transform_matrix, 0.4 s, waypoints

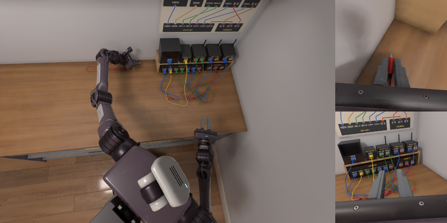R 489 1 260, 83 56 -9, 56 -83 1, 20. L 559 616 42, 67 -22 -71, -31 -95 -1, 11. Base. Camera 69 52 1149, 32 13 -94, 67 -73 12
right matrix: 0.068 0.558 0.827 0.489 0.052 -0.830 0.555 0.001 0.996 0.005 -0.085 0.260; gripper: 0.020
left matrix: 0.671 -0.313 0.672 0.559 -0.228 -0.950 -0.216 0.616 0.706 -0.008 -0.708 0.042; gripper: 0.011
base: 0.000 0.000 0.000

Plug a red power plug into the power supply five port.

left matrix: 0.692 -0.183 0.698 0.545 -0.132 -0.983 -0.126 0.560 0.710 -0.005 -0.705 0.073; gripper: 0.000
